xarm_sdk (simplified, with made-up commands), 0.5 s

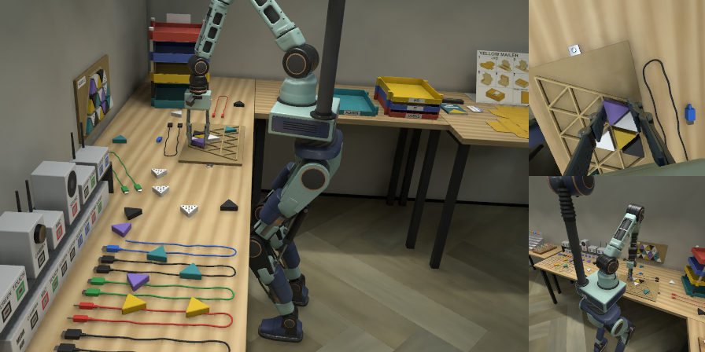R 395 38 54, -1 1 -100, 97 23 -1, 46. Base. Camera -204 1808 788, 16 -89 -43, -97 -21 7
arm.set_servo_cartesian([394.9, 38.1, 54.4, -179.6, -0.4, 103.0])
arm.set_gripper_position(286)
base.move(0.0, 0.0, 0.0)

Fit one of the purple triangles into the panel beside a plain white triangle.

arm.set_servo_cartesian([394.5, 37.5, 43.2, -180.2, 0.3, 103.0])
arm.set_gripper_position(257)
base.move(-0.1, 0.0, 0.0)
